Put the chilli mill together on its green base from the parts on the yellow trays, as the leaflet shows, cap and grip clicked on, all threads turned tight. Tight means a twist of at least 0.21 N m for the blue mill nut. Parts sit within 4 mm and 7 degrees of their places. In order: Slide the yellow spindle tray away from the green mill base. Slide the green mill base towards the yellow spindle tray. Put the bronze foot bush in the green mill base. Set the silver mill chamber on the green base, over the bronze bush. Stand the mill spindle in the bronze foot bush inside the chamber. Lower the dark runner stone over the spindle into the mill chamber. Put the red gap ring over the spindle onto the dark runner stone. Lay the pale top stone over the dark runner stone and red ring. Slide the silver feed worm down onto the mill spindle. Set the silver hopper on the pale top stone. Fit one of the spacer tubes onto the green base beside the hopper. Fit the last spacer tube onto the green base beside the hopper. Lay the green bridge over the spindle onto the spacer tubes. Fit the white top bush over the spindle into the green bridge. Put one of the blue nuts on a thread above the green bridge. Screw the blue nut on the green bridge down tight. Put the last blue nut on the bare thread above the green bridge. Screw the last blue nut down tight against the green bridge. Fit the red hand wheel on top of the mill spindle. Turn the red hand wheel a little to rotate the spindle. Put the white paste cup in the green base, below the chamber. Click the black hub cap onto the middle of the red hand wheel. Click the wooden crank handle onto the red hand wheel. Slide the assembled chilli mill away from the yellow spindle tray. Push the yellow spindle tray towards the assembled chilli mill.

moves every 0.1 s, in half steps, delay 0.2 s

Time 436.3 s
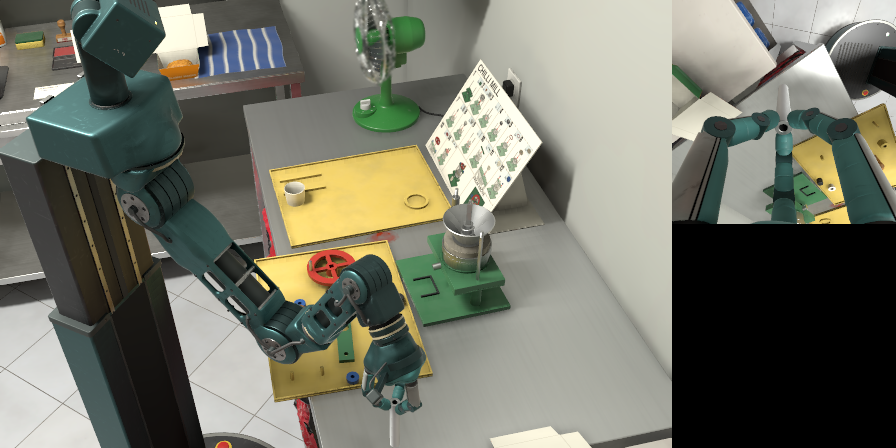C540 R520778460499600499435500576012t500486651i511506652m487508652e472771493

R573474580501478498500i481487487
R570474583501476498500i481487487
R567474588501476498500i481487487
R562474591500476500500i481487487
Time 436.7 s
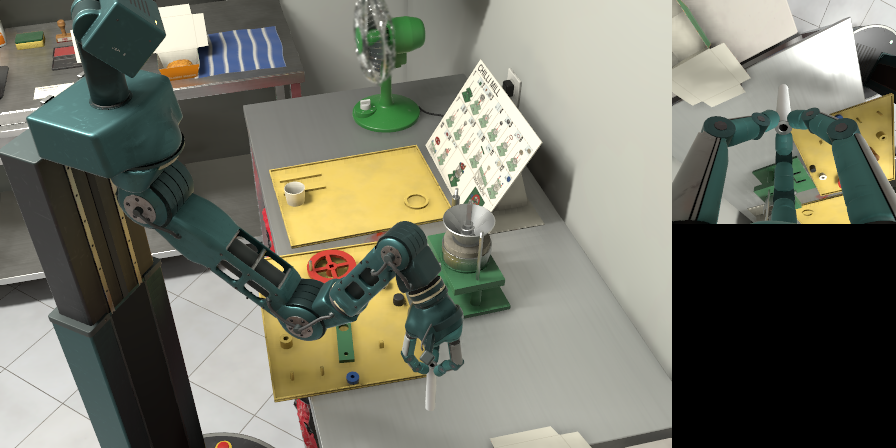C540 R536773477500600500423500564012t500486651i511506652m487508652e481764502

R558474594500478500500i481487487
R554476595500478500500i481487487
R549476597501478498500i481487487
R546476600501478498500i481487487
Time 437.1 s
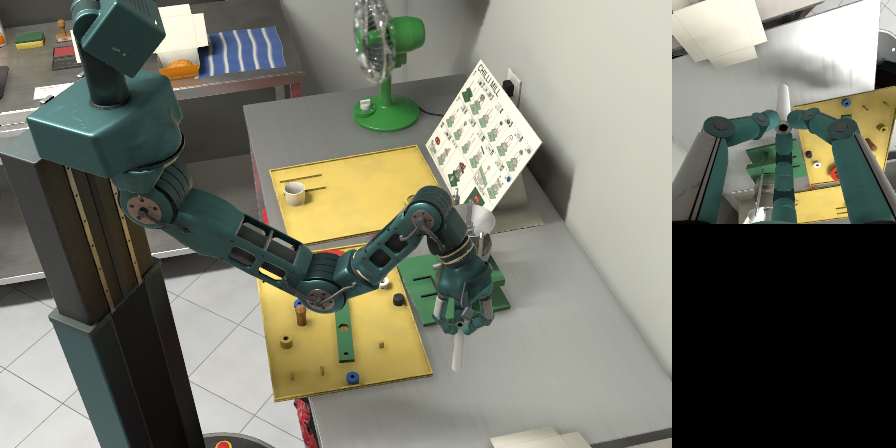C540 R547768493500600499414500551012t500486651i511506652m487508652e487758509

R541476603501478498500i481487487
R538476604501478498500i481487487
R534476605501478498500i481487487
R529478606500478500500i481487487
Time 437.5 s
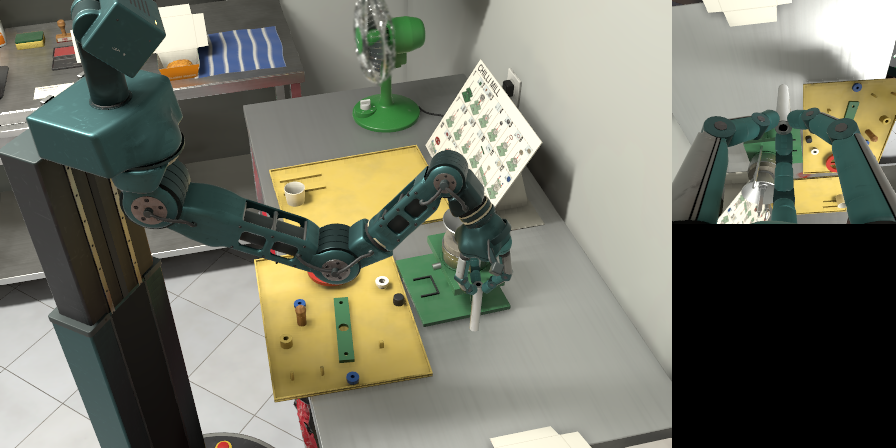C540 R558763516500600499406500535012t500486651i511506652m487508652e493749523

R523478608500478500500i481487487
R518478609501480498500i481487487
R516476610503480499500i481487487
R512476609502480501500i481487487
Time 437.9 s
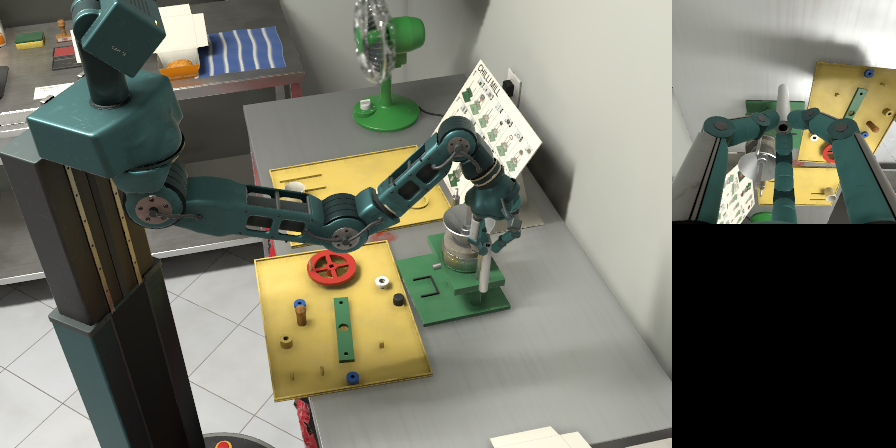C540 R564759538500600499402500520012t500486651i511506652m487508652e495740535

R507476609500480500500i481487487
R504478608501480498500i481487487
R501486595501482498500i481487487
R499496569501488498500i481487487
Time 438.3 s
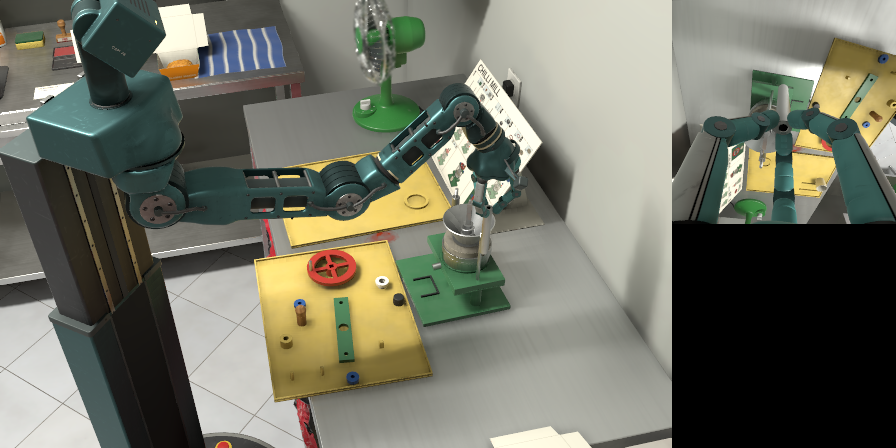C540 R566754561500600499400500506012t500486651i511506652m487508652e494729547

R497504541501492498500i481487487
R499504516i481487487
Ri481487487
Ri481487487
